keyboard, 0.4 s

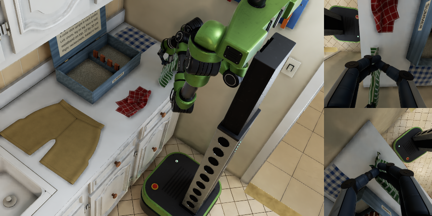R 338 1328 1586, 5 100 6, 34 4 -94, 0, tips 0 -6 142, 12 7 144, -12 7 144. L 217 1321 1430, -6 100 4, -80 -7 59, 0, tips 0 3 141, 12 -2 143, -12 -4 144. Base. Camera 1539, 12 77 63, 99 -15 0

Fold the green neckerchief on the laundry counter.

R> a19 f20 w14 i1 q1 L> a18 f19 w13 i1 j1
